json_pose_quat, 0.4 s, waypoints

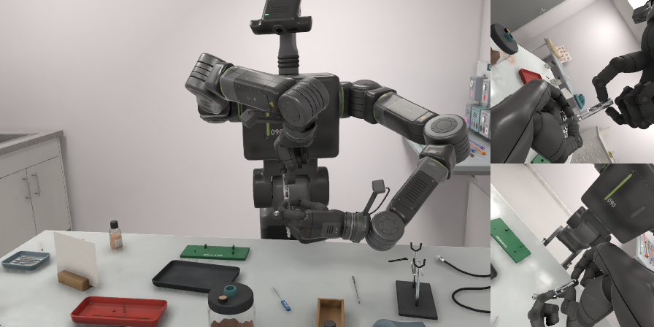R 441 -30 224, -9 2 -100, -98 -15 8, 4, tips 18 33 107, 18 61 108, 6 43 74, -10 40 66, -21 39 60. L 437 -40 176, -65 -73 21, -75 67 2, 0, tips 18 -36 106, 19 -55 108, 7 -45 62, -11 -43 55, -23 -42 51. Base. Camera 1377 -72 502, -97 -5 -24, -4 100 -4
{"right": {"position": [0.441, -0.030, 0.224], "rotation": [0.022, 0.759, -0.650, -0.039], "gripper": 0.004, "thumb": [0.018, 0.033, 0.107], "index": [0.018, 0.061, 0.108], "middle": [0.006, 0.043, 0.074], "ring": [-0.010, 0.040, 0.066], "little": [-0.021, 0.039, 0.060]}, "left": {"position": [0.437, -0.040, 0.176], "rotation": [0.714, 0.263, -0.569, 0.312], "gripper": 0.000, "thumb": [0.018, -0.036, 0.106], "index": [0.019, -0.055, 0.108], "middle": [0.007, -0.045, 0.062], "ring": [-0.011, -0.043, 0.055], "little": [-0.023, -0.042, 0.051]}, "base": [0.000, 0.000, 0.000]}

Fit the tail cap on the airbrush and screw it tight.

{"right": {"position": [0.441, -0.028, 0.224], "rotation": [0.022, 0.677, -0.735, -0.039], "gripper": 0.001, "thumb": [0.018, 0.035, 0.105], "index": [0.019, 0.055, 0.106], "ring": [-0.010, 0.041, 0.065], "little": [-0.022, 0.039, 0.059]}, "left": {"rotation": [0.714, 0.264, -0.569, 0.312], "thumb": [0.020, -0.055, 0.095], "index": [0.024, -0.035, 0.090], "ring": [-0.010, -0.044, 0.056], "little": [-0.022, -0.042, 0.050]}, "base": [0.000, 0.000, 0.001]}
